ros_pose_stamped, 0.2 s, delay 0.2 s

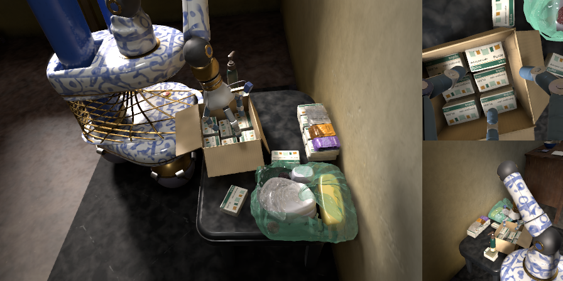R 377 -331 133, 25 -5 -97, -60 -79 -12, 86, tips 0 -51 146, 44 26 147, -44 25 147. Base. Camera 414 -1022 777, -11 70 -71, 99 2 -13
pose: {position: {x: 0.3770, y: -0.3308, z: 0.1335}, orientation: {x: -0.937, y: 0.325, z: -0.129, w: 0.017}}
gripper: {position: 0.0863}
thumb: {thumb_x: 0.0000, thumb_y: -0.0513, thumb_z: 0.1464}
index: {index_x: 0.0442, index_y: 0.0256, index_z: 0.1468}
middle: {middle_x: -0.0443, middle_y: 0.0254, middle_z: 0.1468}
base: {forward: 0.0000, left: 0.0000, turn_left: 0.000}

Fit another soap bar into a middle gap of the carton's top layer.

pose: {position: {x: 0.3777, y: -0.3706, z: 0.1399}, orientation: {x: -0.998, y: 0.030, z: -0.062, w: -0.013}}
gripper: {position: 0.0883}
thumb: {thumb_x: 0.0000, thumb_y: -0.0521, thumb_z: 0.1464}
index: {index_x: 0.0453, index_y: 0.0263, index_z: 0.1468}
middle: {middle_x: -0.0455, middle_y: 0.0261, middle_z: 0.1467}
base: {forward: 0.0000, left: -0.0001, turn_left: 0.000}
